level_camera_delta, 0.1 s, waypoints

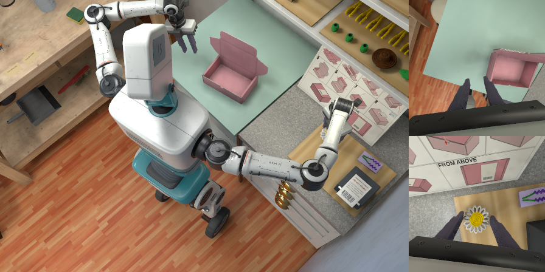R 391 1479 616, 6 100 3, 41 0 -91, 77. L -202 1367 1005, 15 98 -10, 95 -17 -26, 40. Base. Camera 1530, -9 92 39, 100 10 0

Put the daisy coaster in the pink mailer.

R437468543501487500497 L500500500500500500500 B500500500
